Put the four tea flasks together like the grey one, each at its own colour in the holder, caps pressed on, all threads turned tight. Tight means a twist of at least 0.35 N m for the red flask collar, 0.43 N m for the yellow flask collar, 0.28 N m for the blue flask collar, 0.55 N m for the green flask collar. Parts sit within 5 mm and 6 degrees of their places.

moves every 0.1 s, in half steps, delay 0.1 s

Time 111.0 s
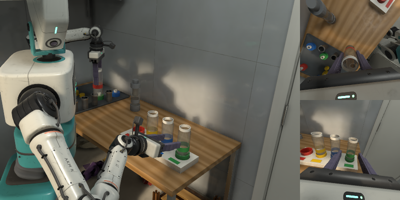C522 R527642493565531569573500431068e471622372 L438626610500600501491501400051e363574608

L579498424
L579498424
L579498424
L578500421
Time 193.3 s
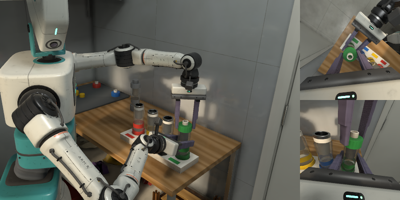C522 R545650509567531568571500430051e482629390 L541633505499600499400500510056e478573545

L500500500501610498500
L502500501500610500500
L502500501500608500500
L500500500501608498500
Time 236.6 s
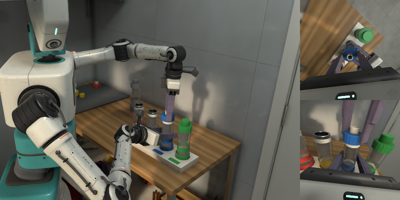C522 R529650525568531566570499428051e480639405 L524630521494600501501501400056e473573570

L502502496500524500500
L503502499500524500500
L503500499498522499500
L502500501497522501500
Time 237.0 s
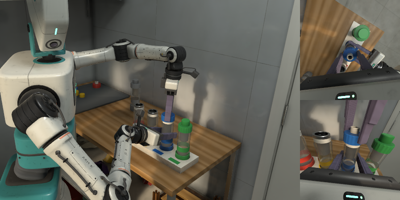C522 R529650524568530566570500428051e480639405 L525630520495600502483501401056e473573569

L501500503499522502500
L501500503500522500500
L499500502501522498500
L497502501500522500500
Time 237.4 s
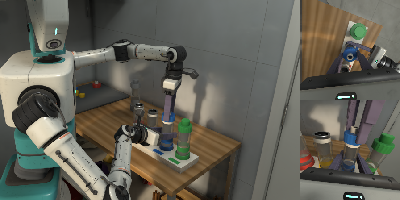C522 R529650525568531566570500428051e480639405 L525630521495600502467500406056e473573569

L498502499500524500500
L500502500502524501500
L500504500502522501500
L500504500500522500500
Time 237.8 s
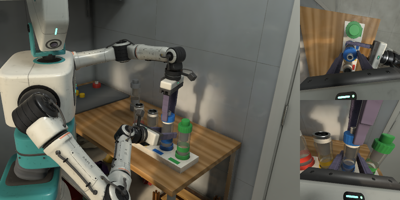C522 R529650525568531566570500428051e480639405 L525630521495600503450500413056e473573569

L500504500500520500500
L500502500500512500500
hold
hold
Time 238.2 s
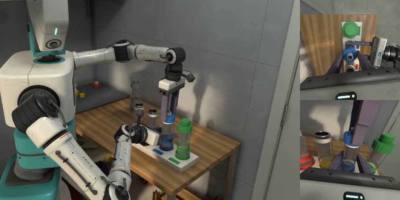C522 R529650525568530566570500428051e480639405 L525631521496600504441501419056e473573569

L500502500498502499510
hold
L500502500
hold
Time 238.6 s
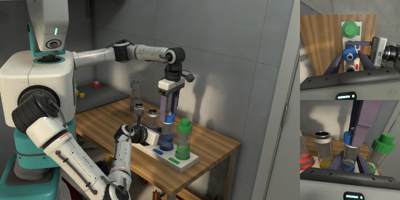C522 R529650525568531566570500428051e480639405 L525631521496600504440501420066e473573569

hold
L500500500496500495500
L502500501493492492500
L502500501495454493500
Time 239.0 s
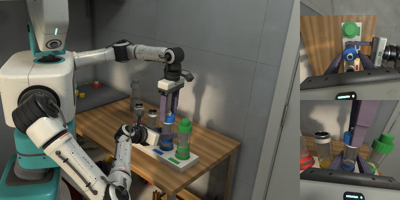C522 R529650524568531566570500428051e480639405 L525631521498600502441500420066e473574571

L500500500497414496500e496490507
L500500500500396500500
L500498500500392500500
L500498500500392500500
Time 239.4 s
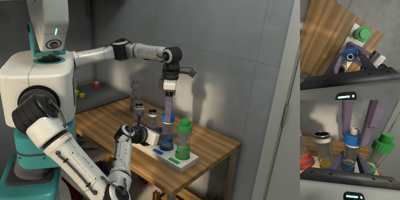C522 R529650524568530566570500428051e480639405 L525631521500600500500500400066e472573573

L500500500500394500500
L500502500500394500500
L500500500500392500500
L500500500500392500500
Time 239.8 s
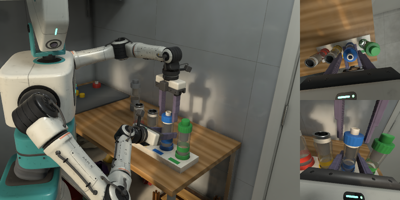C522 R529650525568531566570500428051e480639405 L525631521500600500572500431066e471571573

L500500500500392500500
L500500500500392500500
L500500500500398500478
L500500500500420500500
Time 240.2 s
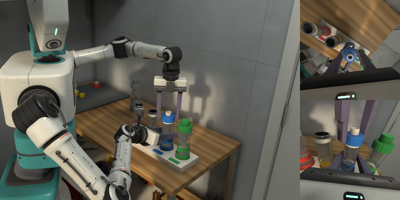C522 R529650525568531566570500428051e480639405 L525631521500600500600500504066e471570573

L500500500500448500500
L500500500500474500500
hold
hold
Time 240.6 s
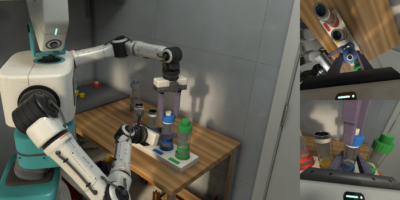C522 R529650525568531566570500428051e480639405 L525631521500600500593500537056e471569573

hold
hold
L500500500500544500500
L500500500500588500500
L500500500500602500500
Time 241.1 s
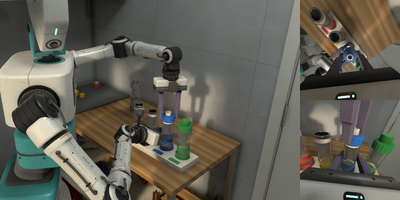C522 R529650525568530566570500428051e480639405 L525631521500600500599500515056e471570573

L500500500501604503500
L500500500502604501500
L497500501500604500500
L497500501500604500500
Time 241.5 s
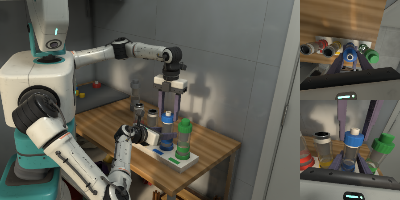C522 R529650525568530566570500428051e480639405 L525631521501600500581500442056e471571573

L499500502502606501500
L500500500502606501500
L500500500502604501500
L499500502502604501500
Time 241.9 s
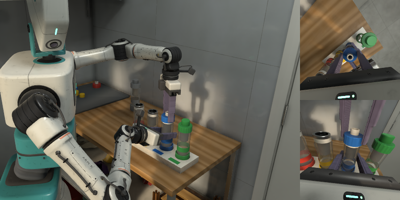C522 R529650525568530566570500428051e480639405 L525631521501600499515499401056e471573574

L499500502502604501500
L499500502502604501500
L499500502502604501500
L499500502503604499500
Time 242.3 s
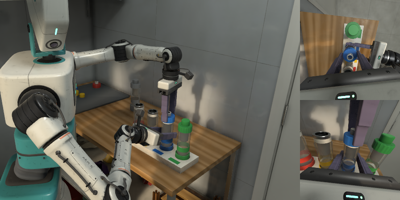C522 R529650525568530566570500428051e480639405 L525631521501600499441499419056e472574574

L499500502503604499500
L499500502503606499500
L499500502502606501500
L499500502502604501500
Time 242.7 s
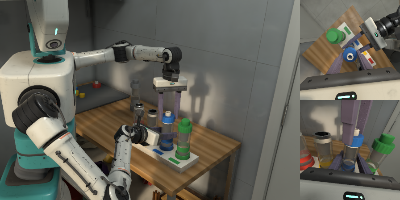C522 R529650525568530566570499428051e480639405 L525631520500600499401500485056e472575574

L499500502503604499500
L499500502503604499500
L501500503503604499500
L501500503500604500500
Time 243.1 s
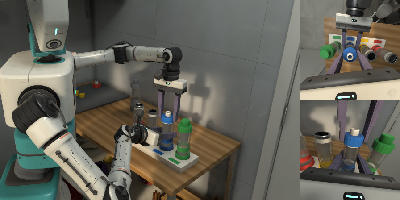C522 R529650525568530566570499428051e480639405 L525631521500600499419500559056e472576573

L501500503500604500500
L500500500501604498500
L500500500501606498500
L500500500500606500500
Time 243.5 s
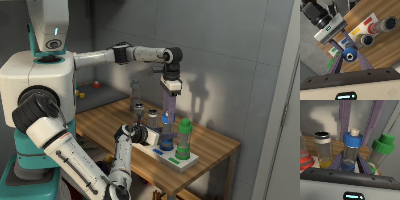C522 R529650525568530566570499428051e480639405 L525631521500600499485501599056e472577573

L500500500500600500510
L500500500500578500500
L500500500500552500500
L500500500500526500500
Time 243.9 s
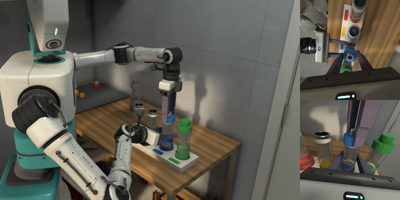C522 R529650525568531566570499428051e480639405 L525632521499600500548500588063e472577573

hold
hold
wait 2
L500500500500456500500
L500500500500412500500
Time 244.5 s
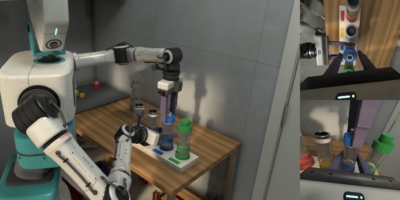C522 R529650524568530566570500428051e480639405 L525632521500600500554500584066e472577573

L500500500500396500500
L500500500500394500500e500492500
L500500500500394500500
L500500500500394500500
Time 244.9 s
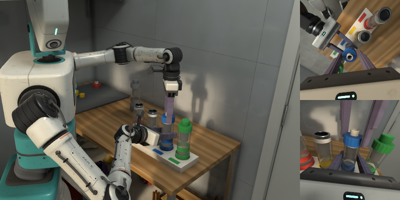C522 R529650524568530566570499428051e480639405 L525632521500600500485500599066e472576573

L500500500500394500500
L500500500500394500500
L500500500500394500500
L500500500500394500500
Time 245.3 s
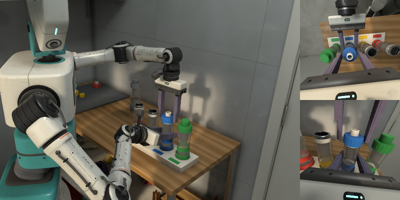C522 R529650525568530566570499428051e480639405 L525632521500600500419500558066e472576573

L500500500500394500500
L500500500500394500500
L500500500500394500500
L502500501500394500500
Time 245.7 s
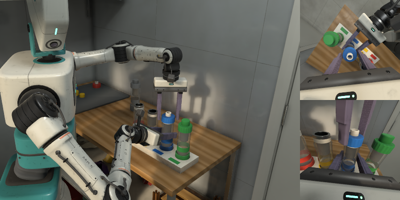C522 R529650525568530566570499428051e480639405 L525632521500600500402500482066e472575573

L502500501501394498500
L500500500501394498500
L500500500498394499500e495486504
L500500500498396499500
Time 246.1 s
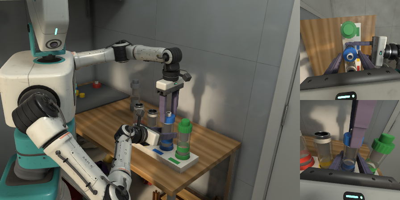C522 R529650525568530566570499428051e480639405 L525632521500600500444501417066e472574573

L500500500500396500500
L500500500500394500500
L500500500500394500500
L499500502500394500500
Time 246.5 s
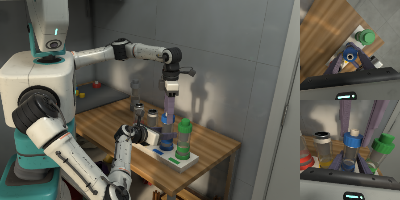C522 R529650525568530566570500428051e480639405 L525632521501600500520500402066e471572573

L500500500500394500500
L500500500500394500500
L500500500500394500500
L500500500500394500500
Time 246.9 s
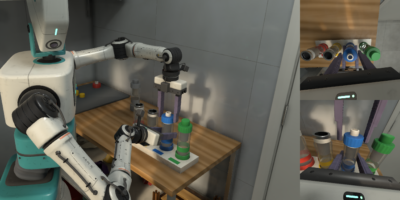C522 R529650525568531566570500428051e480639405 L525632521501600500584500446066e471571573

L500500500500394500500
L500500500500398500478
L500500500500422500500
L500500500500448500500
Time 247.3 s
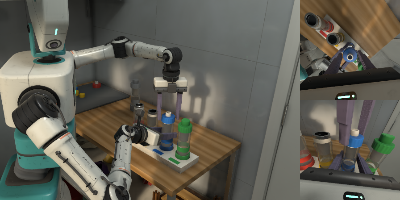C522 R529650525568530566570500428051e480639405 L525632521500600501598500522066e471570573

L500500500500474500500
hold
hold
hold
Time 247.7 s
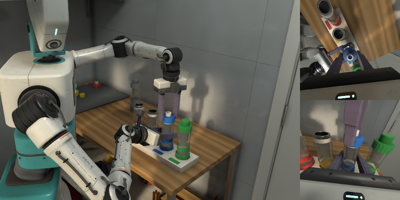C522 R529650525568531566570500428051e480639405 L525632521500600501589500545056e471569573

hold
L500500500500544500500
L500500500500588500500
L500500500500604500500
L500500500499606502500
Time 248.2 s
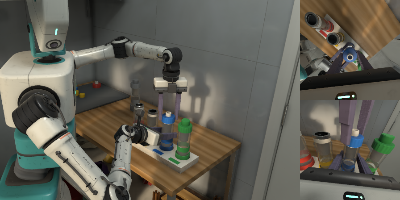C522 R529650525568530566570500428051e480639405 L525632521500600501600500504056e471570573

L498500499499606502500
L498500499500606500500
L498500499502606501500
L500500500501606503500
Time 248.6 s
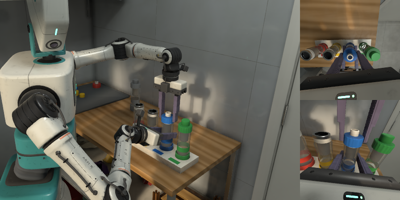C522 R529650525568530566570500428051e480639405 L525632521501600500573499431056e471572573

L499500502501606503500
L497500501502606501500
L497500501502606501500
L499500502502606501500
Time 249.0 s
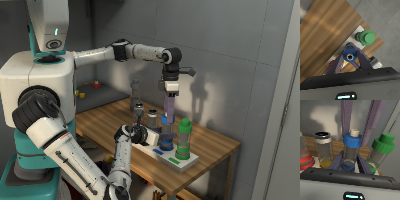C522 R529650525568530567570500428051e480639405 L525632521501600500502500400056e471573574

L499500502502606501500
L499500502502606501500
L499500502502606501500
L499500502502606501500
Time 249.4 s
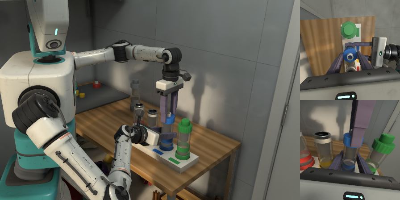C522 R529650525568530566570500428051e480639405 L525632521501600499429500429056e472575574

L499500502503606499500
L499500502503606499500
L499500502503606499500
L501500503503606499500
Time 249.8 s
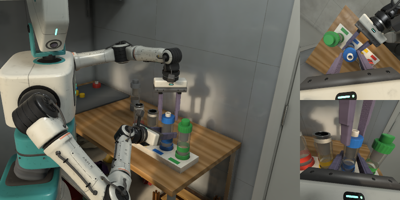C522 R529650525568530566570499428051e480639405 L525632520500600498400500501056e472576574

L501500503503606499500
L501500503503606499500
L501500503503606499500
L501500503501606498500
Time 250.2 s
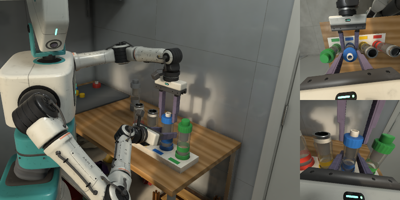C522 R529650525568530566570499428051e480639405 L525632521499600499431500573056e472576573

L501500503501606498500
L500500500501606498500
L500500500500606500500
L500500500500602500510
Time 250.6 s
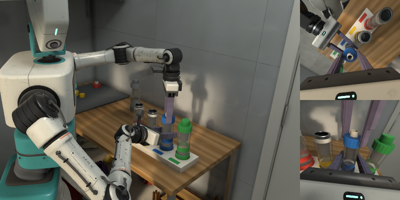C522 R529650525568530566570499428051e480639405 L525632521499600500504501600056e472577573

L500500500500580500500
L500500500500552500500
L500500500500526500500
hold
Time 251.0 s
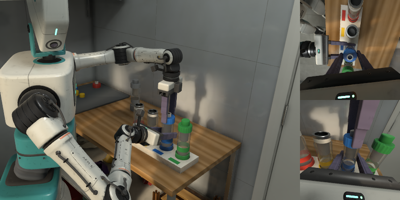C522 R529650525568531566570499428051e480639405 L525632521499600500553500585066e472577573

hold
L500500500500500500500
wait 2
L500500500500456500500
L501500498500412500500
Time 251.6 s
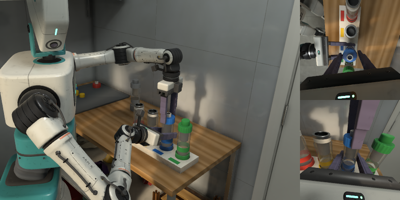C522 R529650524568530566570500428051e480639405 L525632521499600500551500586066e472577573

L500500500500396500500
L500500500500396500500
L500500500500396500500
L500500500500396500500e500490500
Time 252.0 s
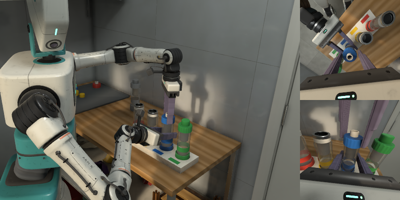C522 R529650524568530566570499428051e480639405 L525632521500600500477500597066e472577573

L500500500500396500500
L500498500500396500500
L500500500500396500500
L500500500500396500500
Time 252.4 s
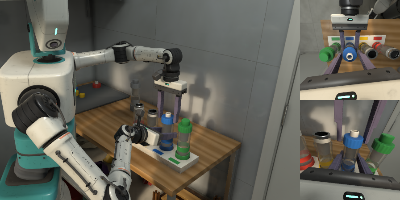C522 R529650525568530566570499428051e480639405 L525632521500600500415500552066e472576573

L500500500500396500500
L500500500500396500500
L500500500500396500500
L502500501500396500500
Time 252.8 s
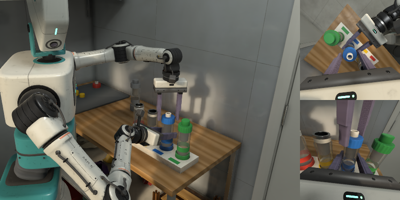C522 R529650525568530566570499428051e480639405 L525632521500600500403500476066e472575573

L502500501501396498500
L500500500501396498500
L500500500500396500500
L500500500500396500500
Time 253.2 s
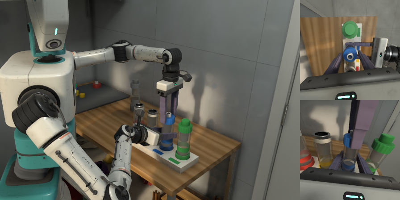C522 R529650525568530566570499428051e480639405 L525632521501600500448500415066e472574573

L500500500500396500500
L498500499500396500500
L500500500500396500500
L500500500500396500500
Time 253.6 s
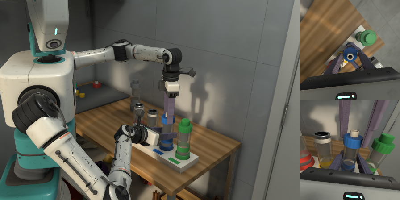C522 R529650525568530566570499428051e480639405 L525632521500600500524500403066e472574573

L500500500500396500500
L500500500501396498500
L500500500501396498500e498488499
L500500500500402500478
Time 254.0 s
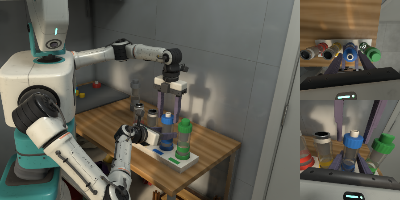C522 R529650525568530566570500428051e480639405 L525632521500600501585500448066e472573573

L500500500500422500500
L500500500500448500500
L500500500500474500500
hold
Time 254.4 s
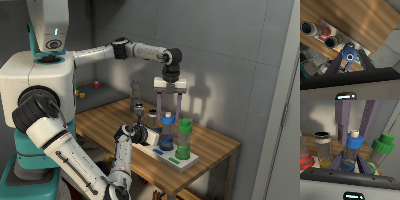C522 R529650525568530566570499428051e480639405 L525632521500600501600500496056e471571573

hold
hold
hold
L500500500500544500500
L500500500500586500500
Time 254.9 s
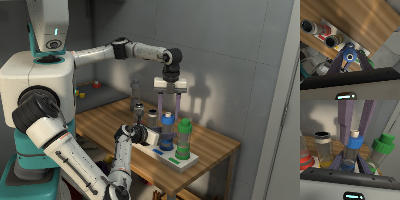C522 R529650525568531566570500428051e480639405 L525632521500600501600500494056e471571573

L500500500500600500500
L499500502500602500500
L499500502499602502500
L499500502501602503500
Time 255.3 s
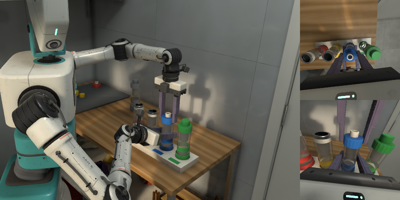C522 R529650525568531566570500428051e480639405 L525632521501600500568500427056e471572573

L500500500502602501500
L498500499502602501500
L499500502502602501500
L499500502502602501500
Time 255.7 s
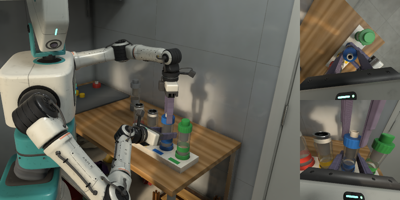C522 R529650525568530566570500428051e480639405 L525632521501600500499500400056e472574573

L499500502502602501500
L499500502502602501500
L499500502502602501500
L499500502502602501500
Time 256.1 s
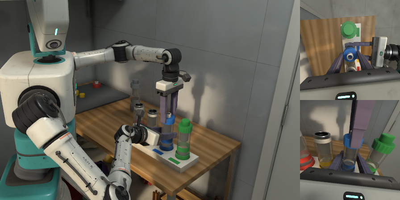C522 R529650525568530566570500428051e480639405 L525633521501600499429500429056e472575574

L499500502502602501500
L499500502502602501500
L499500502503602499500
L499500502503602499500
